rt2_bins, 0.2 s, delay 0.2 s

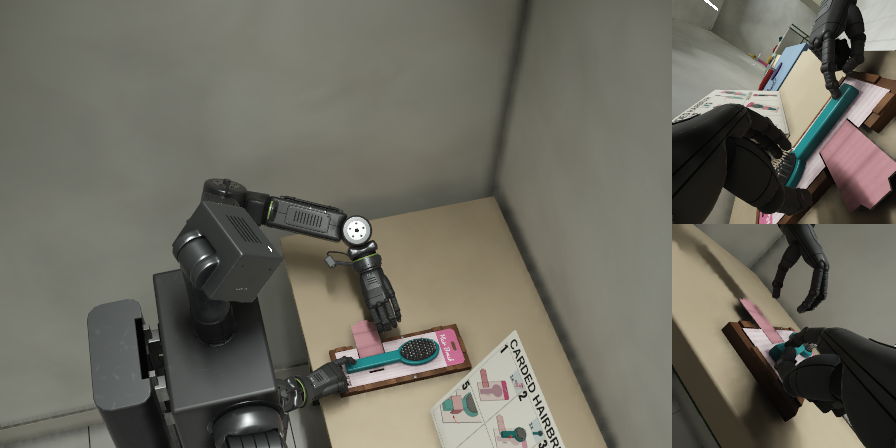R 278 119 14, 42 9 -90, 83 37 42, 0, tips 28 66 80, 24 95 99, 4 34 54, -8 31 50, -18 32 46. L 399 218 69, 23 -35 -91, 9 94 -34, 41, tips 13 -11 105, 17 -65 106, 4 -64 106, -10 -66 103, -23 -66 92. Base. Camera 75 -803 1762, 13 60 -79, 97 -23 -1

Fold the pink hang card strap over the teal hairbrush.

0 128 128 128 128 128 128 255 128 128 128 128 128 128 128 128 128 128 128 128 128 128 128 120 137 125 116 128 125 167 128 126 128 128 130 128 128 130 128 128 130 128 128 130 128 128 128 128
